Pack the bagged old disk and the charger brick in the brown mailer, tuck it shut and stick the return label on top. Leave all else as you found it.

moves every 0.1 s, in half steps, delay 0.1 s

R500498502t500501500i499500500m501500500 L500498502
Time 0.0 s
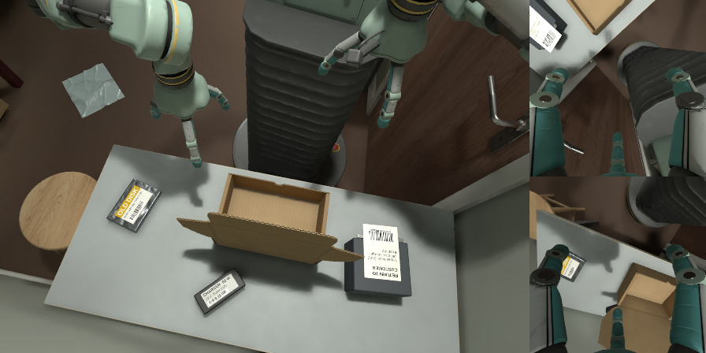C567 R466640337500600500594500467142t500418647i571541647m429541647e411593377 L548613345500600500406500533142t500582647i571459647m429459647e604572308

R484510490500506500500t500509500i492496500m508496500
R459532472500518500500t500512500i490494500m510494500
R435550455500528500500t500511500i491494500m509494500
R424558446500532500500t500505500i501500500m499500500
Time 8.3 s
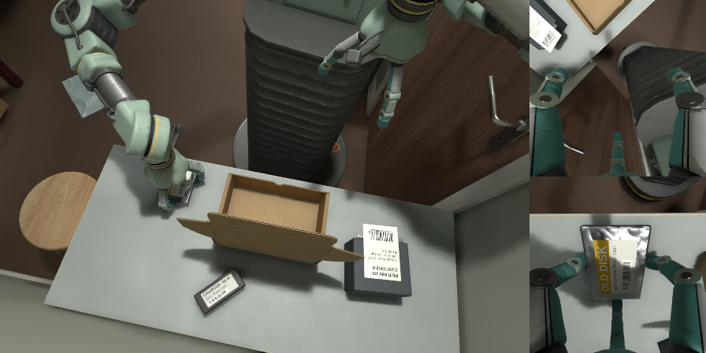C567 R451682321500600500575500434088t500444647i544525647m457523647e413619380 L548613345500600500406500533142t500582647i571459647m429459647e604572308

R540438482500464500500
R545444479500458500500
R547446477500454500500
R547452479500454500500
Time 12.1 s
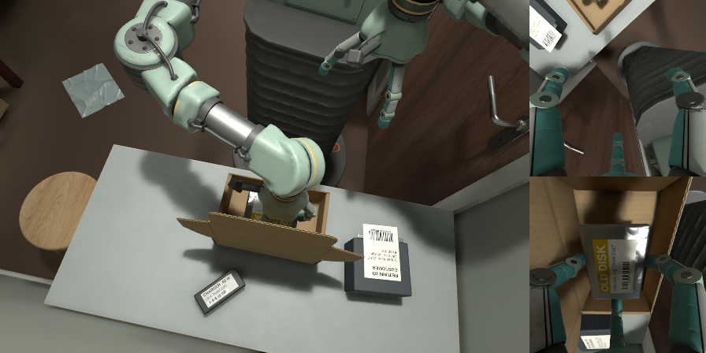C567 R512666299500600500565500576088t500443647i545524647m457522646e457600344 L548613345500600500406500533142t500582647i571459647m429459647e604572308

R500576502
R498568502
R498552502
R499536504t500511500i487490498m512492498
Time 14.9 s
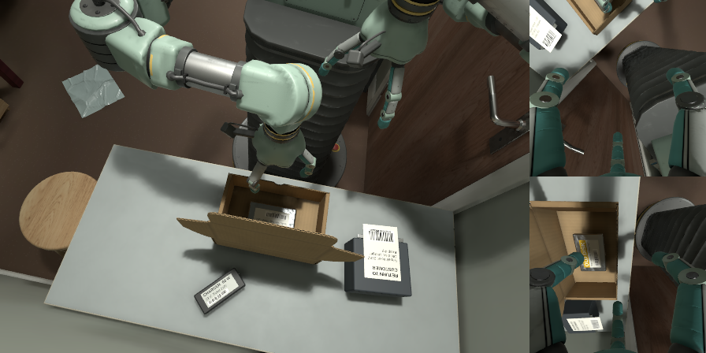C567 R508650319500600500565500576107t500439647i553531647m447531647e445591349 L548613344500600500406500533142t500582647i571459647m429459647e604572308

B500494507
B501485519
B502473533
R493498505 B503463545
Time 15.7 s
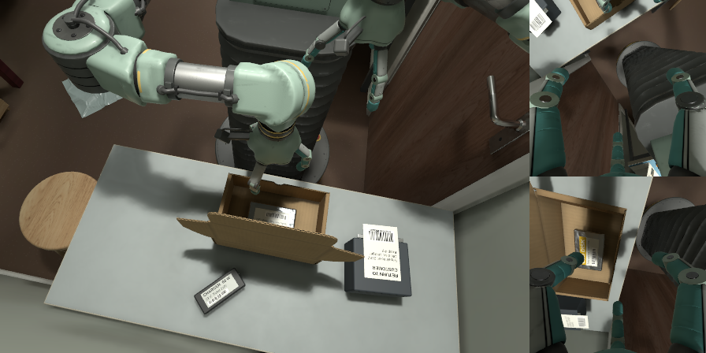C567 R506649320500600500548500588107t500439647i553531647m447531647e438591338 L540613353500600500401500513142t500582647i571459647m429459647e602571325

B508436579
B508436579
B507438576
B506442572
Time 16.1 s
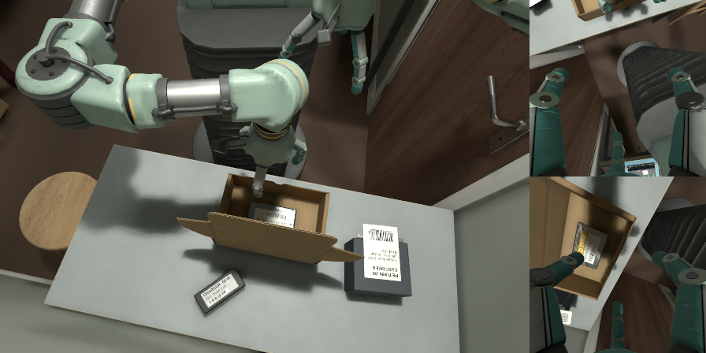C567 R504650320500600500524500597107t500439647i553531647m447531647e434591318 L528613360500600500401500488142t500582647i571459647m429459647e595572352

B505447565
B504454556
B503463545
B502473534
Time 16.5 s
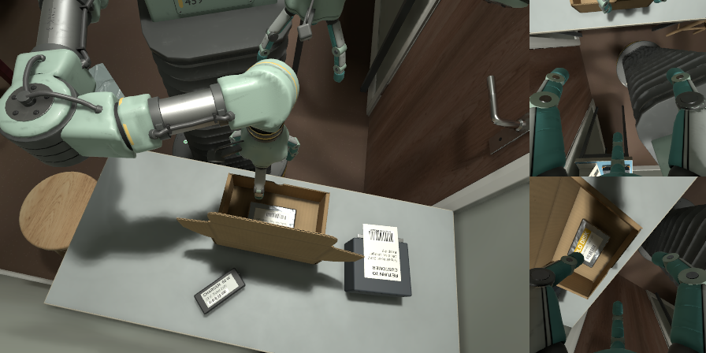C567 R502650319501600500509500600107t500439647i553531647m447531647e433591308 L519613363500600500404500472142t500582647i571459647m429459647e588572364

B501483521
B501493509
hold
hold
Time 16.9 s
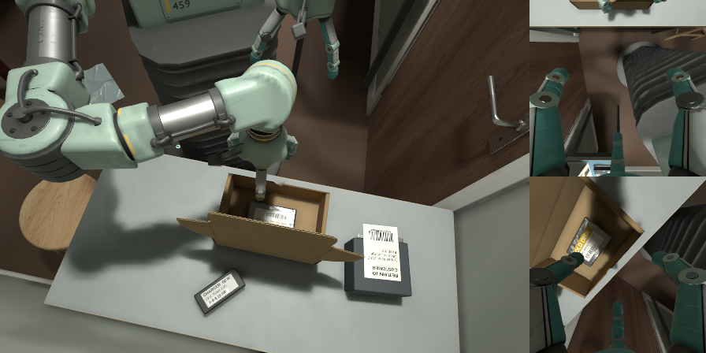C567 R502650319500600500504500600107t500439647i553531647m447531647e434591303 L517613363500600500405500467142t500582647i571459647m429459647e584572369

hold
hold
hold
R460472488500504500500t500504500i496498500m504498500 L510500470500484502500t500495500i495503500m505503500
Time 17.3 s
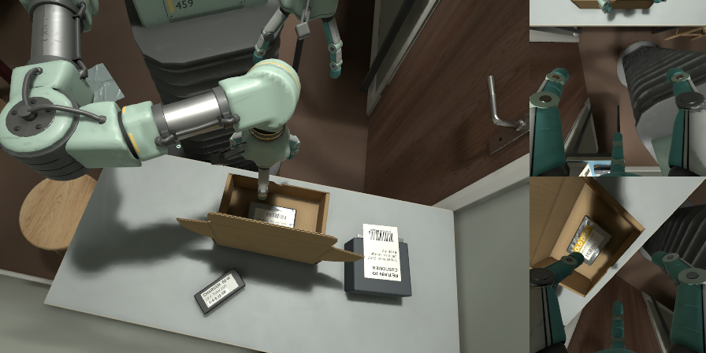C567 R502650319500600500504500600107t500439647i553531647m447531647e434591303 L518613364500600500405500467142t500582647i571459647m429459647e584572369

R426446476500508500500t500507500m503498500 L528502441499468506500t500488500i489506500m511506500
R400426468500510500500t500504500i494496500m506496500 L541502421499456510500t500488500i490506500m510506500
R396424469500510500500t500499500i498498500m502499500 L541502417499456510500t500491500i491505500m509505500
R396424467500510500500t500501500i496497500m504498500 L541504417499456510500t500494500i490506500m510506500
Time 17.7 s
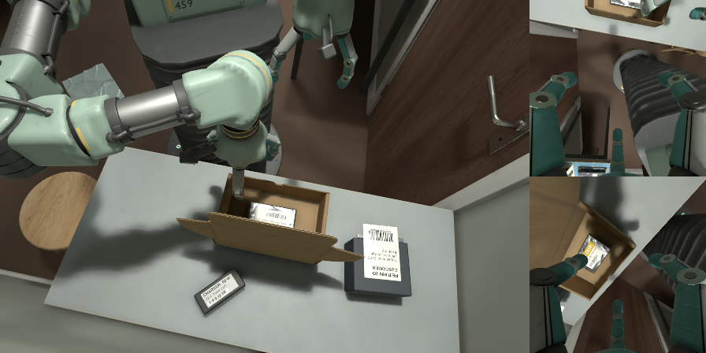C567 R490641315501600500508500600096t500444647i549528647m451528647e423586301 L523613353495600500413496450123t500570647i560465647m440465647e588574373

R398426464500510500500i496498500m504498500 L541504417497456508500t500495500i490506500m510506500
R401432462500510500500t500504500 L541506417497454508500t500495500i491505500m509505500
R409438459500510502500t500504500 L541506419497454508500t500493500i490506500m510506500
R416450452500512502500 L541508419499456508500t500492500i490506500m510506500
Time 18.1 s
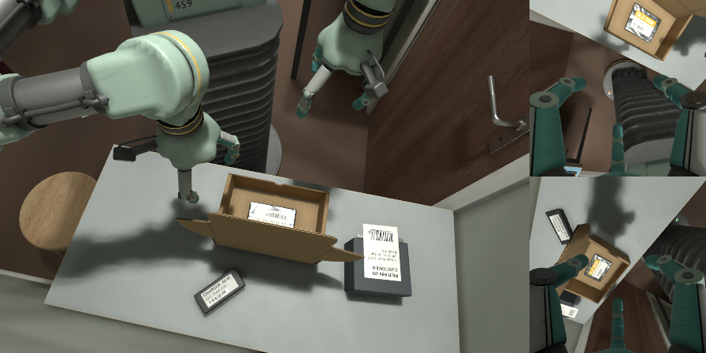C567 R472628308501600500514500599090t500446647i545526647m455526647e404578303 L530614338490599498431491428102t500563647i549472647m451472647e591577376

R425460446500512502500t500499500i497498500m503498500 L543508419497456508500t500492500i491505500m509505500
R438476436500512500500t500507500i489494499m511494499 L543510419497456508500t500492500i496502500m504502500
R451492426500510500500t500501500i499500500m501500500 L543512419497454508500t500491500i497502500m503502500
R467514412500510500500i503502500m497502500 L541512419497456510500t500491500
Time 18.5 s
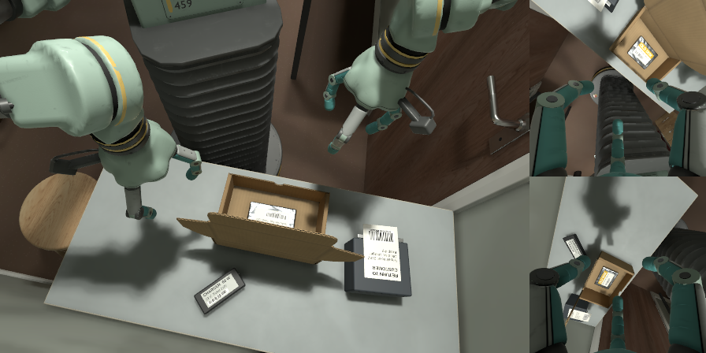C567 R459622297501600500522500598077t500450647i539523646m461523646e391573306 L538616323485599494455487412081t500553647i540477647m460477647e592580376

R484534403500510500500t500498500 L541514419499456510500t500500499i495503499m505503499
R502552403498510500500 L541514419499456510500t500492499i485508497m515508497e484524476
R515564409498510502500 L543514421499454508500t500497499i497502499m503502499e479528469
R529572419498510500500 L541514421497454508500t500497501i504498501m496498501e477524467
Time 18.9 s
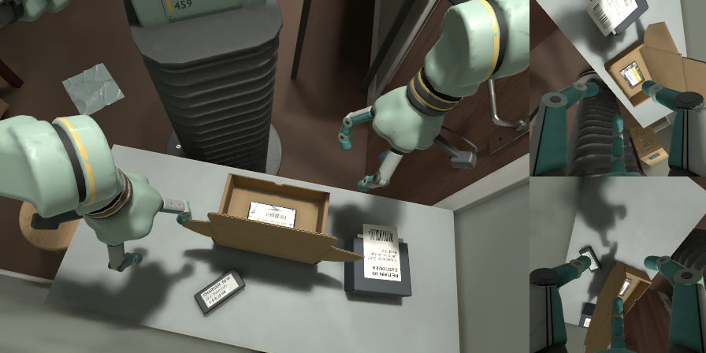C567 R457629280501600501528499596086t500449647i544526646m456526647e390575306 L546619307481598489482486403062t500545646i531482645m469482645e590583373

R539578432498512500500 L539514424497456508500t500501500
R551586444498512500500 L535518424497456508500
R560590453498512500500 L533518424497456508500
R567594462498510500500 L527520423497454508500
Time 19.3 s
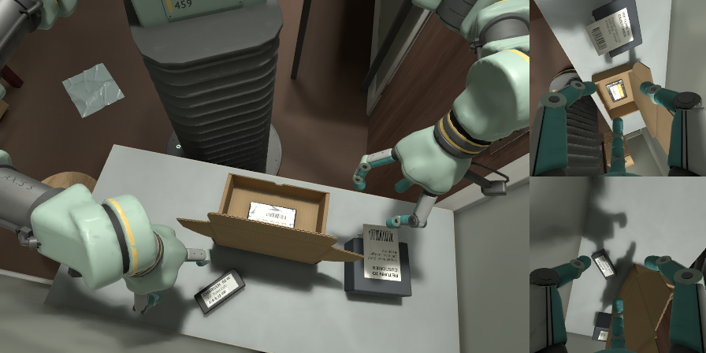C567 R464644267500600501535499594086t500449647i544526646m456526647e401583302 L553623292479596483511485402072t500545646i538478647m462478647e586587368

R570596468498510498500 L523520424497454510500
R572598469498510498500 L513522425499456510500
R569592472500510498500 L505526426499456508500
R548562483 L490530429499456508500
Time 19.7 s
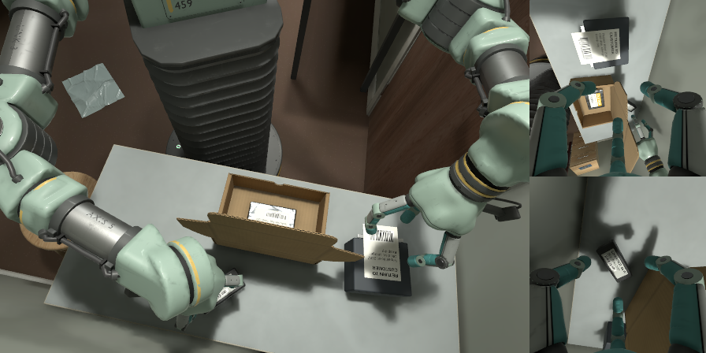C567 R477662260500600500540500591086t500449647i544526646m456526647e417595301 L557627278479595477539486409072t500545646i538478647m462478647e579590361

R521528495498504500500 L478536430497454508500
L464538432497454508500
L459538437497458508500
L468524458499472506500
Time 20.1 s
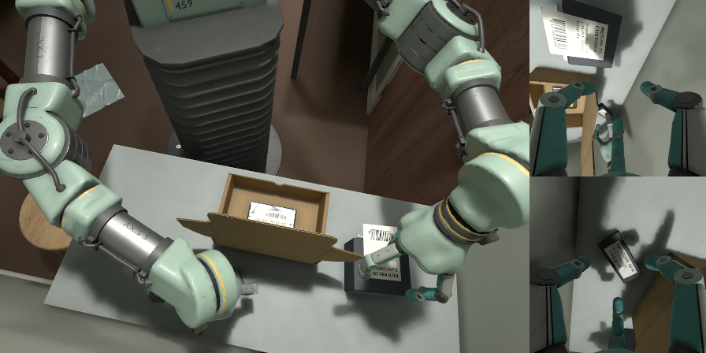C567 R482668258500600500543500590086t500449647i544526646m456526647e426600302 L553634264481594471563489423072t500545646i538478647m462478647e569593352

L483512482498486502500
hold
hold
hold
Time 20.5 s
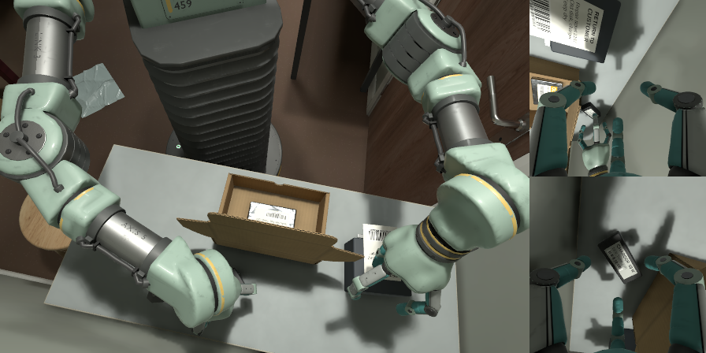C567 R481668258500600500543500590086t500449647i544526646m456526647e426600302 L550637260482593468571490430072t500545646i538478647m462478647e563595349

hold
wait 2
R500496502 L497494507
hold
R501496504
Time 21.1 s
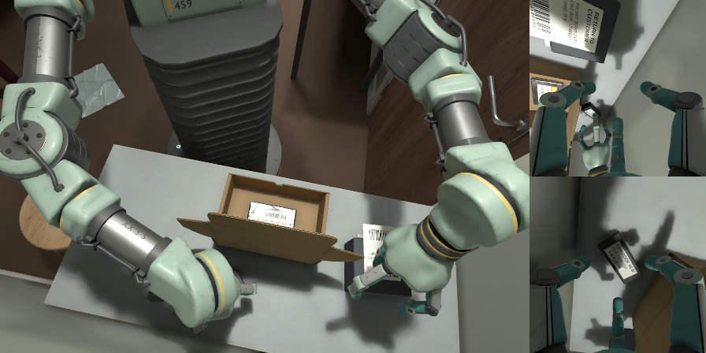C567 R481668258500600500543500590086t500449647i544526646m456526647e426600302 L550637260482593468570490430072t500545646i538478647m462478647e563595349

L499496506
hold
hold
R498524502
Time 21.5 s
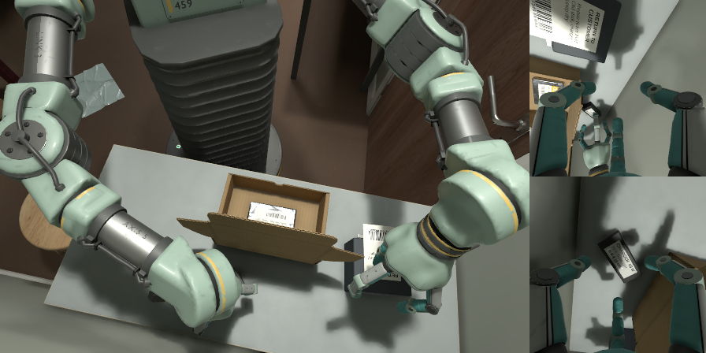C567 R482668258500600500543500590086t500449647i544526646m456526647e426600302 L550636260482593468570490430072t500545646i538478647m462478647e564595349

R498550502
R498562502
R498554502t500504500i496498500m504498500
R498544502t500512500i490494500m510494500
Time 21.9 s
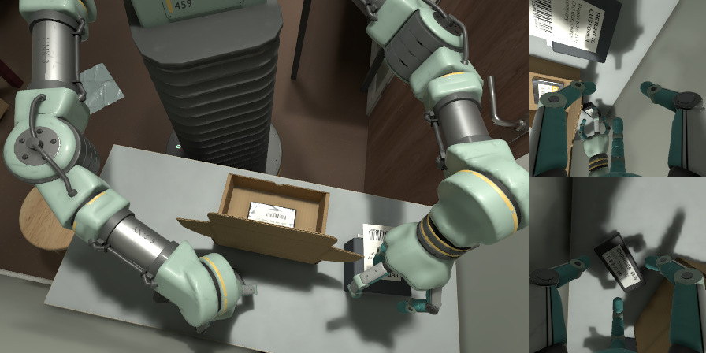C567 R482676258500600500543500590086t500449647i544526646m456526647e427604302 L550636260482593468570490430072t500545646i538478647m462478647e564595349

R499538504t500512500i490494500m510494500
R499524504t500511500i490494500m510494500
R499510504t500504499i495497499m505497499
Rt500509498i488493497m512493497
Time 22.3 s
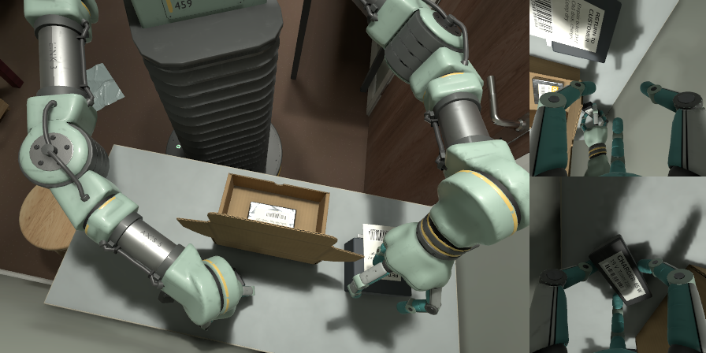C567 R482683258500600500543500590062t500462647i534520647m466519647e428609303 L550636260482593468570490430072t500545646i538478647m462478647e564595349

Rt500515495i480488493m519490493
Rt500515496i479488493m519491494
Rt500516495i476485491m518494494
Rt500513496i479486493m514500497
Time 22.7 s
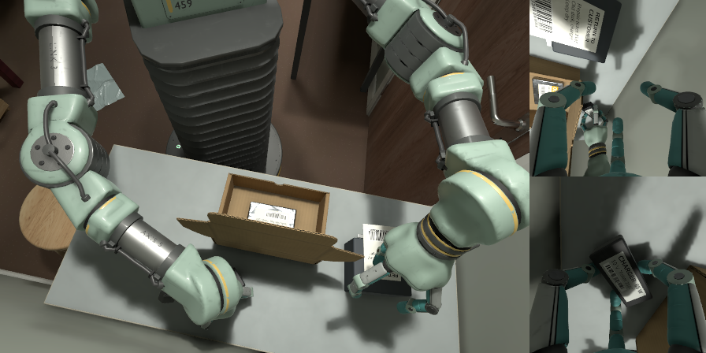C567 R482683258500600500543500590052t500467645i533520646m473511644e429609303 L550636260482593468570490430072t500545646i538478647m462478647e564595349

R495482505t500510498i482487495m511503499
R491454507500502500500t500508498i484488495m509505499
R471440520500506498500t500506499i486488496m508505499
R442444543500512498500t500503499i488489496m505506499
